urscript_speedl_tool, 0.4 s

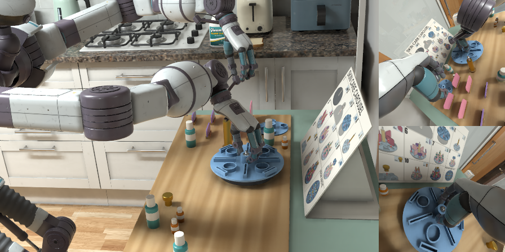R 107 753 1385, 2 100 -2, 59 -3 -81, 33, tips 22 31 153, 34 84 154, 8 86 155. L 119 607 1681, 0 100 -1, -57 1 82, 34, tips 21 -31 153, 33 -85 154, 9 -85 154. Base. Camera 821, -4 42 90, 100 8 0

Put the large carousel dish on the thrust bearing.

speedl(in_tool([-0.002, 0.001, -0.028, 0.00, 0.00, 0.00]), a=5) # right
rq_move(176) # right
set_thumb([0.000, 0.004, 0.000]) # right
set_index([0.000, 0.002, -0.001]) # right
set_middle([0.000, 0.000, 0.000]) # right
speedl(in_tool([0.006, -0.004, -0.025, 0.00, 0.00, -0.04]), a=5) # left
rq_move(181) # left
set_thumb([0.000, 0.000, 0.000]) # left
set_index([0.000, 0.000, 0.000]) # left
set_middle([0.000, 0.000, 0.000]) # left
set_base([0.000, 0.000, 0.000])
